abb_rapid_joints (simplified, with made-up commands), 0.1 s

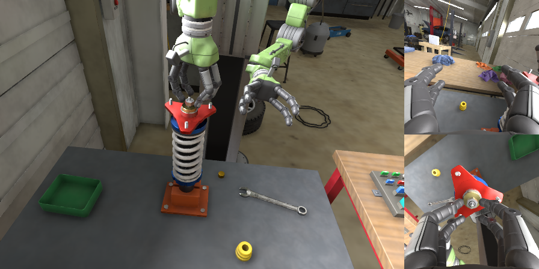R joints -15 18 76 21 116 153 -117, 573 -60 408, 0 0 -100, -37 -93 0, 27, tips 19 -21 146, 18 22 147, -18 21 147, -18 -21 146. L joints -24 -45 43 96 89 34 -7, 532 129 371, 100 8 -1, 8 -98 17, 109, tips 18 62 146, 18 -62 146, -18 -62 147, -18 62 147. Torso joints 830. Base. Camera 1073 21 726, -75 -8 -65, -16 98 6
T_ROB_R: MoveAbsJ [-15.5,17.9,76.1,20.9,115.7,153.2,-117.2], v10, fine, tool0;
T_ROB_R: g_MoveTo 27.0;
T_ROB_R: Set_thumb [18.7,-21.4,146.4];
T_ROB_R: Set_index [18.4,21.6,146.7];
T_ROB_R: Set_middle [-18.4,20.8,146.7];
T_ROB_R: Set_ring [-18.4,-21.0,146.4];
T_ROB_L: MoveAbsJ [-24.2,-45.2,43.5,95.6,88.8,34.0,-7.1], v10, fine, tool0;
T_ROB_L: g_MoveTo 108.6;
T_ROB_L: Set_thumb [18.4,62.4,146.2];
T_ROB_L: Set_index [18.4,-62.2,146.4];
T_ROB_L: Set_middle [-18.4,-62.4,146.7];
T_ROB_L: Set_ring [-18.4,61.9,146.8];
Set_torso [830.5];
Set_base [0.0,0.0,0.0];

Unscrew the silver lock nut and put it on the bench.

T_ROB_R: MoveAbsJ [-16.1,20.3,73.4,21.0,116.2,152.6,-85.5], v150, fine, tool0;
T_ROB_R: g_MoveTo 27.2;
T_ROB_R: Set_thumb [18.7,-21.5,146.4];
T_ROB_R: Set_index [18.4,21.7,146.7];
T_ROB_R: Set_middle [-18.4,21.2,146.8];
T_ROB_R: Set_ring [-18.4,-20.7,146.8];
T_ROB_L: Set_thumb [18.4,62.3,146.2];
T_ROB_L: Set_index [18.4,-62.7,146.3];
T_ROB_L: Set_middle [-18.4,-62.6,146.5];
T_ROB_L: Set_ring [-18.4,61.9,146.9];
Set_base [0.1,0.0,0.0];
